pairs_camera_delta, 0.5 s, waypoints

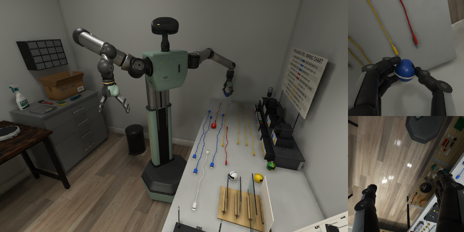R -335 -36 936, 2 88 47, 99 -8 11, 126, tips 0 -75 145, 23 74 147, 0 74 147, -23 74 147. L 589 -246 1843, 0 88 47, -66 -35 66, 39, tips 0 26 145, 23 -20 146, 0 -30 147, -23 -21 146. Base. Camera 764, -2 -89 -46

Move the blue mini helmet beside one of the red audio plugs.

R: position x=-1 y=-1 z=+1 rotation rx=-0.2 ry=+0.0 rz=-0.3 middle middle_x=+0 middle_y=+0 middle_z=+0 ring ring_x=+0 ring_y=+0 ring_z=+0 | L: position x=-26 y=+31 z=+87 rotation rx=+0.3 ry=+1.1 rz=-0.3 grip=-14 thumb thumb_x=+0 thumb_y=-12 thumb_z=-3 index index_x=+0 index_y=+1 index_z=-1 middle middle_x=+0 middle_y=+15 middle_z=-3 ring ring_x=+0 ring_y=+2 ring_z=-1 | base forward=+0 left=+0 turn_left=+0.0
